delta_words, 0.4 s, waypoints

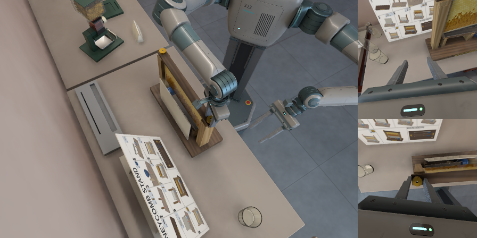R 142 840 393, 0 100 1, -29 -1 96, 41. L 364 941 371, -62 72 -31, -40 4 91, 66. Base. Camera 1178, 1 91 42, 100 -1 0

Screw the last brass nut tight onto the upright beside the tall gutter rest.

R down 1 ccw 59 L right 0 tipaway 0 B500500500
